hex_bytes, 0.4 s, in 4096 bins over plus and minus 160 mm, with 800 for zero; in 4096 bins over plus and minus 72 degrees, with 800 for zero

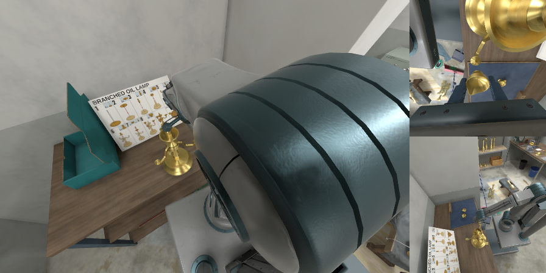R -25 452 378, 24 95 19, -61 -1 79, 45. Base. Head -25 52. Camera 677, 0 79 62, 100 0 0

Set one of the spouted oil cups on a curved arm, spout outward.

8467E57F48038007EEAE0800800800800800
